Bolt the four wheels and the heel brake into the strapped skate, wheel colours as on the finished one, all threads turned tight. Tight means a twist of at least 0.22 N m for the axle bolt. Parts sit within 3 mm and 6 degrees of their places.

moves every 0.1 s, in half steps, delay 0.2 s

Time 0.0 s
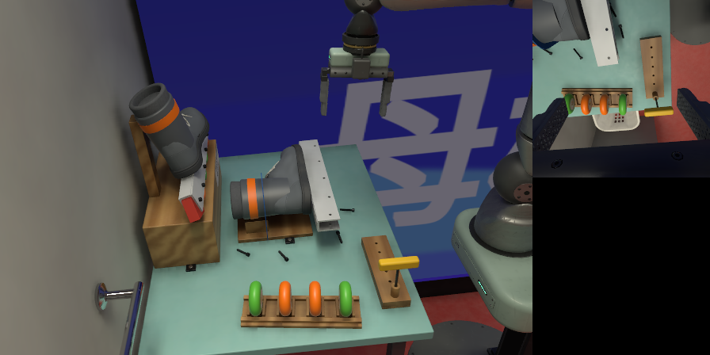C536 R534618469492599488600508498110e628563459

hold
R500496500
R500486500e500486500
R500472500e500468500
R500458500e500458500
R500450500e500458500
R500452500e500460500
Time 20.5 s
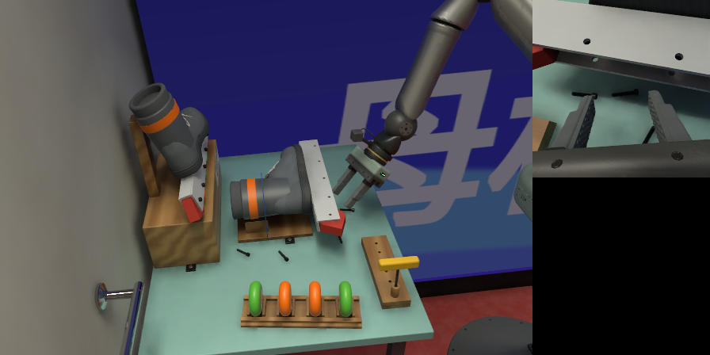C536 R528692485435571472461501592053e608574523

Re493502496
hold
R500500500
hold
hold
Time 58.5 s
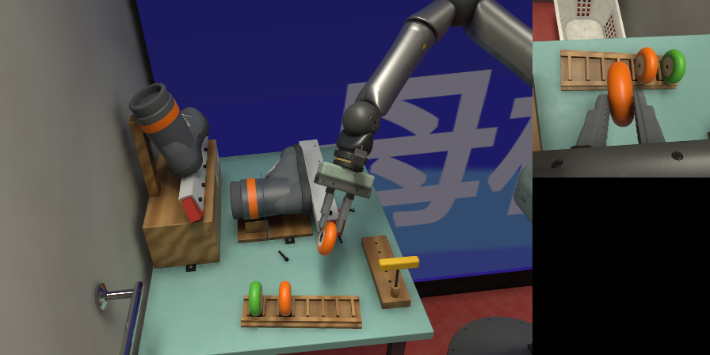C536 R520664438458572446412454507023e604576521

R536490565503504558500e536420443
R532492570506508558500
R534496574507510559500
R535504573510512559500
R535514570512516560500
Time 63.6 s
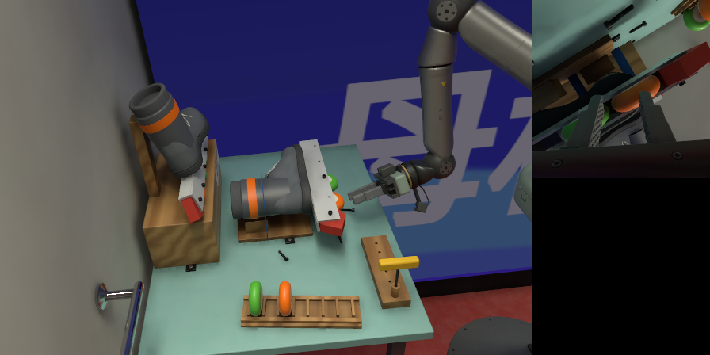C536 R537685482406526479512467407035e592579510

R500504506558486497500
R502504507558484497500
R503506508556484496500
R502506507556482496500
R502506507558480494500
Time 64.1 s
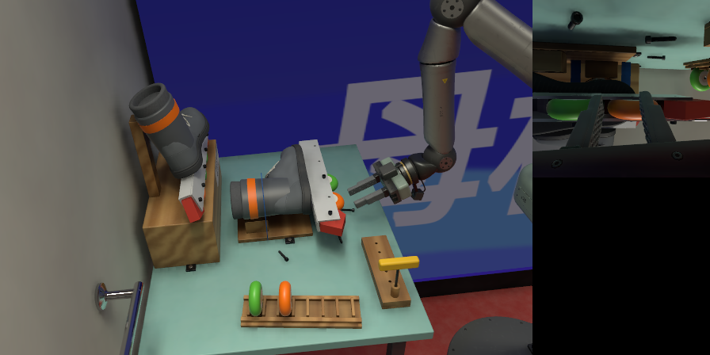C536 R538686484409538485525521405035e589572497

R502504507556480493500
R503504505556480493500
R505506507555478492500
R503506508553476490500
R503504508553474490500
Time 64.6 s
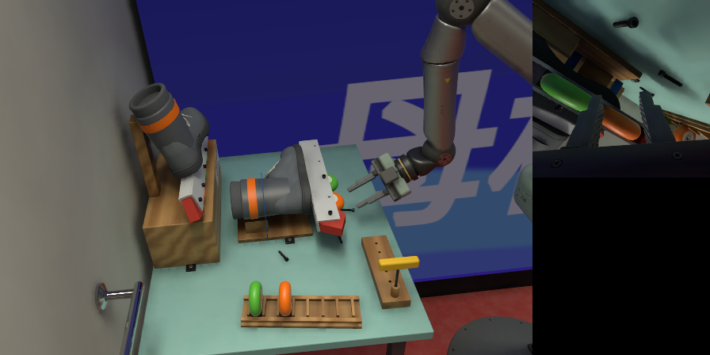C536 R539687486414550492543564436035e587567482

R502504507553472490500
R503504505552472489500
R505506507552470489500e503492457
R503506508550470488500
R503504508549468486500
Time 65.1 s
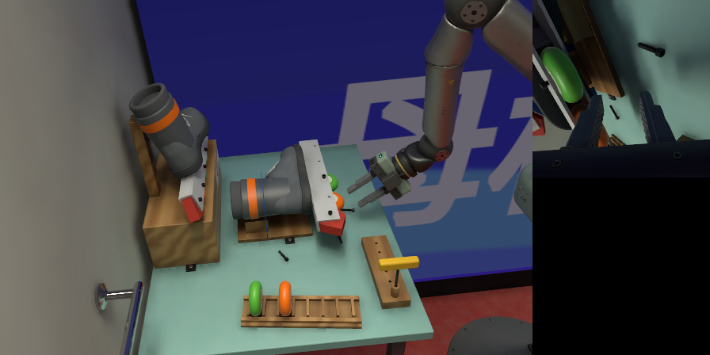C536 R540689488421561498561579488035e588564469

R503504505549468486500
R505506507547466485500
R505506507546466484500
R503504508546464484500
R503506505546462484500
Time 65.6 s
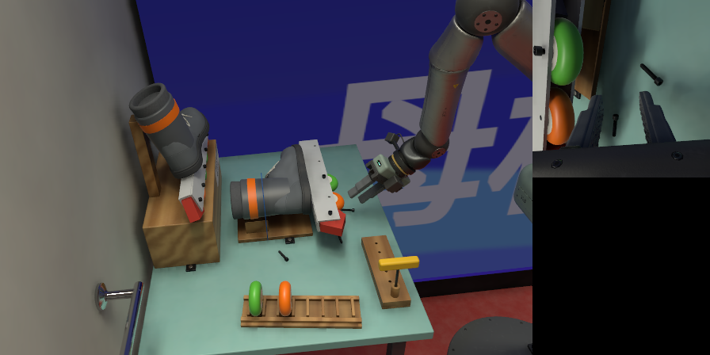C536 R541690490429570504565563543035e588564456

R502506507543462484500e501506459
R505506507541462483500
R505506507541462480500
R503506505540460479500
R501512508533466483500
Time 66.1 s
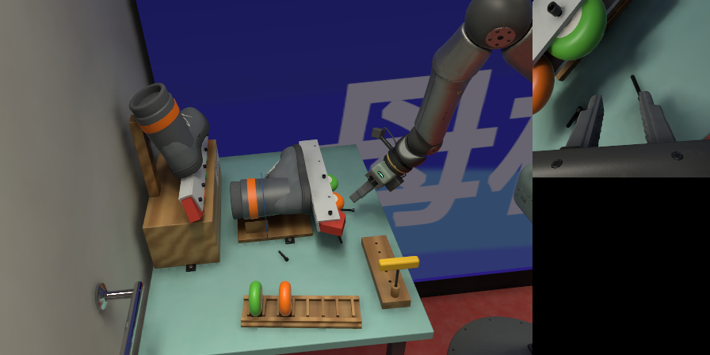C536 R542691492438578511547526584035e588566444

R499520510523476488500
R498520509514484493500
R499510504505494497500
hold
hold
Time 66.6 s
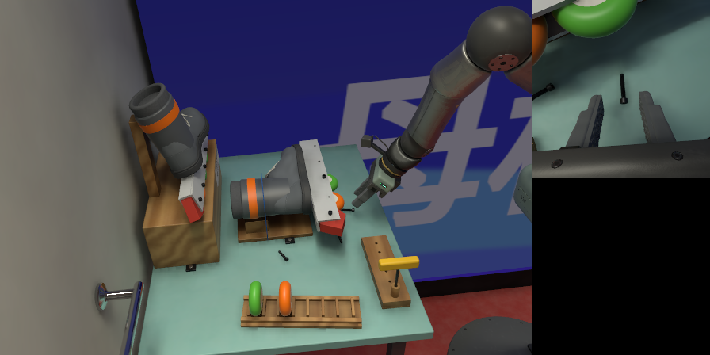C536 R542695494445582515526500597035e586571437

hold
R494518500500500500488e486516504
R490536502
R489540504
R490530502
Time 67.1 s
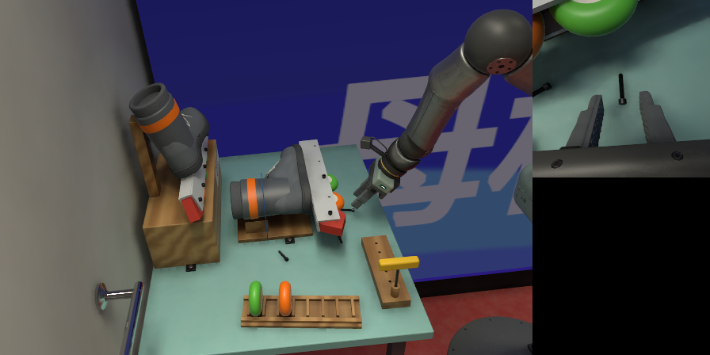C536 R541698494445582515526500596023e583575437

R494516500
R499506502
hold
hold
R500500500500500500476
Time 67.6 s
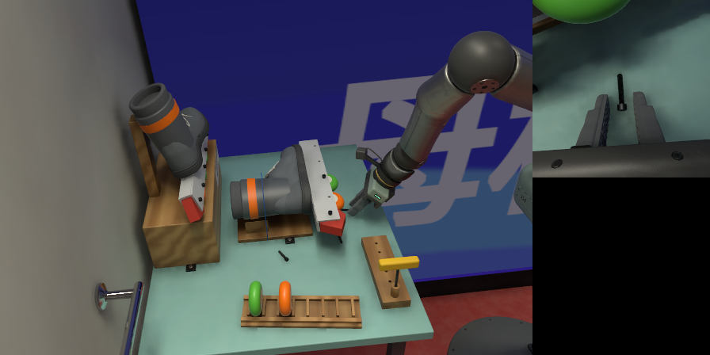C536 R539704495445582515526500596023e580580437

hold
hold
hold
R500496500
R501476498497502500500
R503456497493506502500
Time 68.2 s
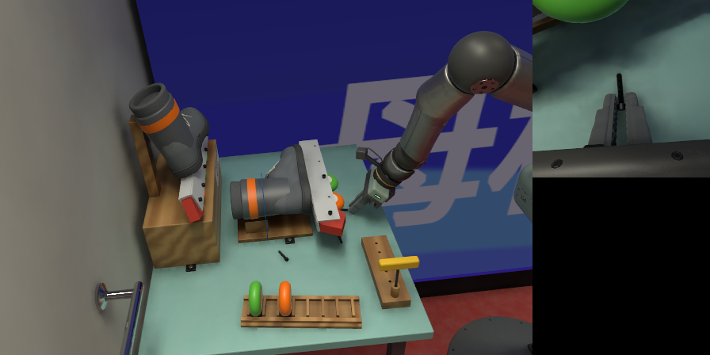C536 R539704495445582515526500596009e580579437

R504446493479516503500e539426552
R506446490462526504500
R508448491452532504500
R508452488451534502500
R508454488452534501500
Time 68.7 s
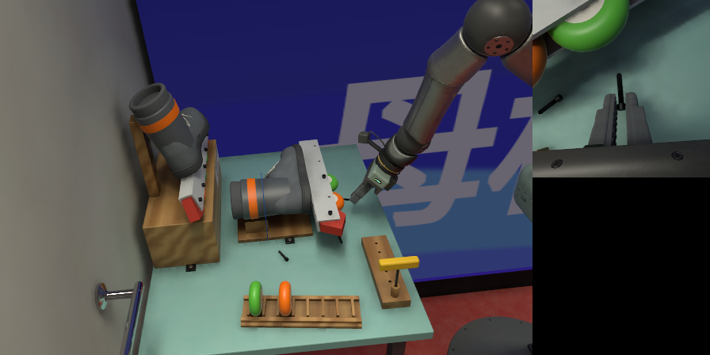C536 R541691493444583506540520589009e591561453

R508456488450534499500
R508456488450534497500
R506454487450534494500
R505454488450534491500
R503454487449532488500
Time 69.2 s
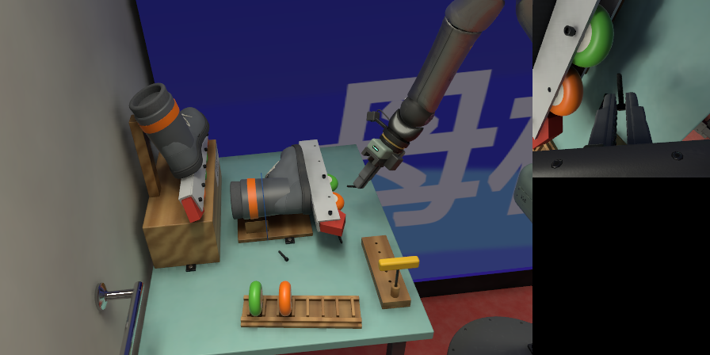C536 R543678490444582486565554553009e606548470

R499456486451532487500
R493456483452532485500
R487460481452532482500
R477464480452532479500
R469476478453530478500
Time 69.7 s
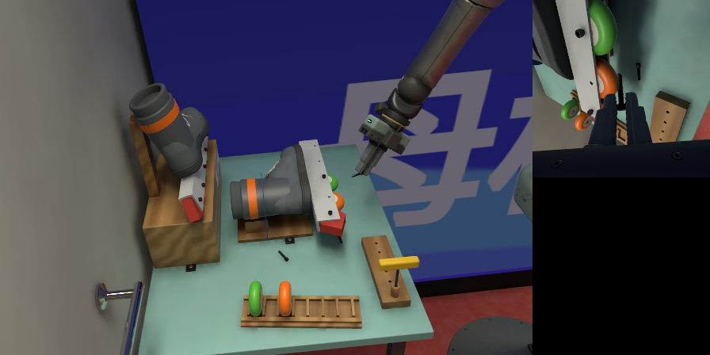C536 R542666486446577466581558502009e613544475

R463488479453530475500
R459498480454530474500
R458504482454528474500
R456506481455526472500
R455510482460524470500
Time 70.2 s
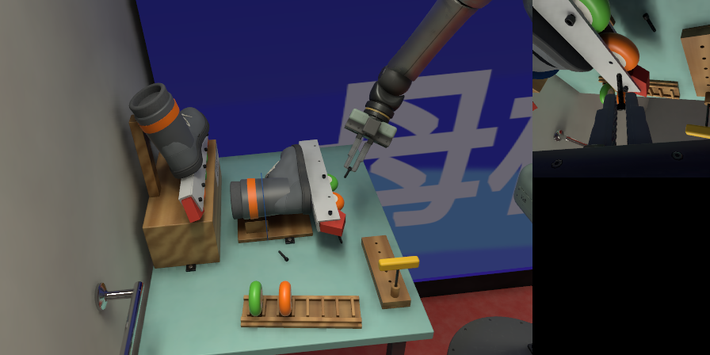C536 R533661480451570448586528458009e605550477

R461518484473516479500
R472524489488508492500
R487516494496504499500
R496506499
hold
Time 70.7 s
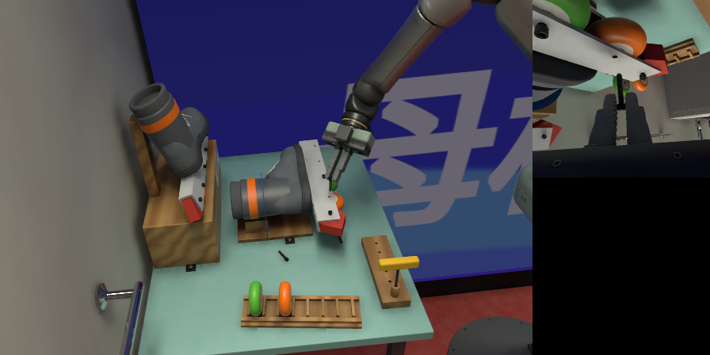C536 R523666476455564438581500441009e596558480

hold
hold
R502502501
R503506503
R502510504
R502510504498500499500
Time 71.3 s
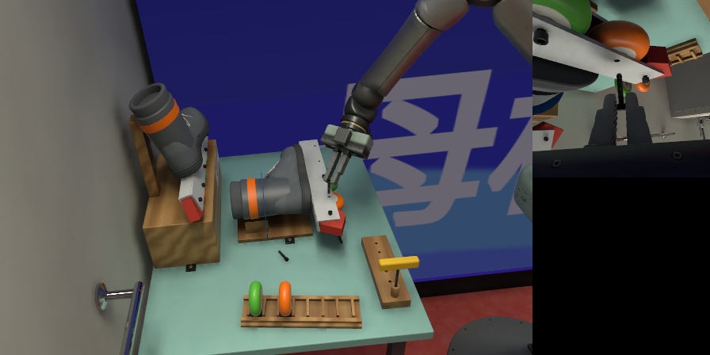C536 R523667476454563438581500441009e595558480

R502510504
R500510503
R500510500
R500508500
R500508500
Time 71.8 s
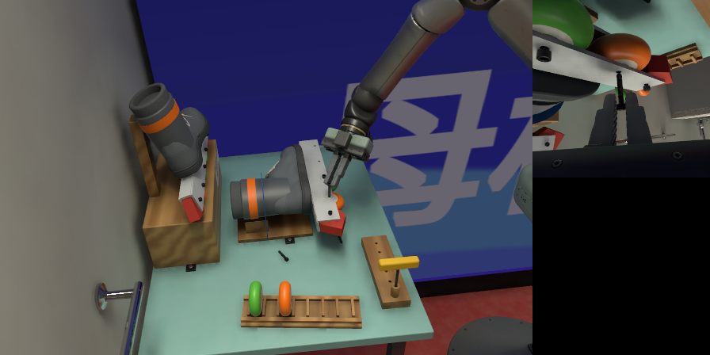C536 R523670477455563437581499441009e594560481

R500510500
R500510500
R500510500
R500510500
R500510500
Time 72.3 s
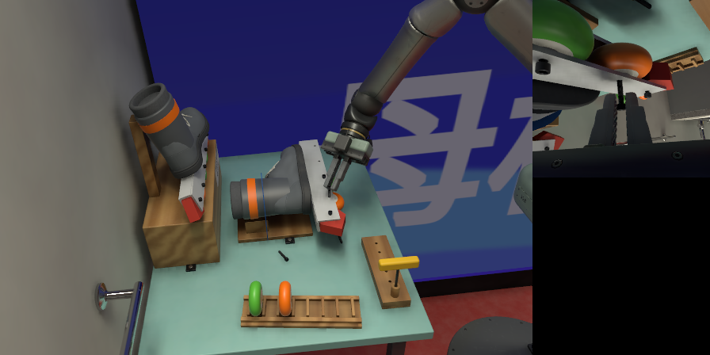C536 R523672477455563437581499441009e592562482

R502508501e492506493
R502508501e492506493
R498510499e496504499
R500506500
R500502500
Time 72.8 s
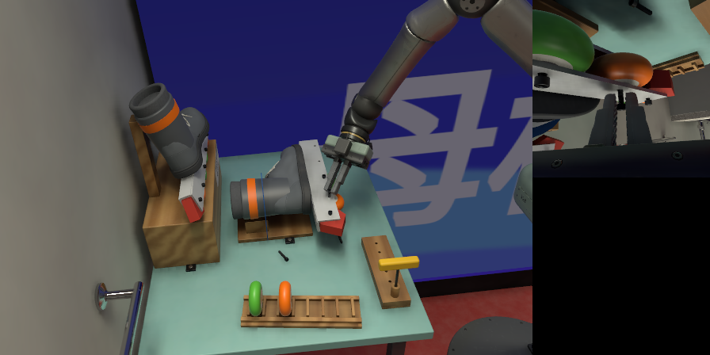C536 R523675477455563437581499441009e591563482

hold
hold
R500500500501500498537
hold
hold
hold
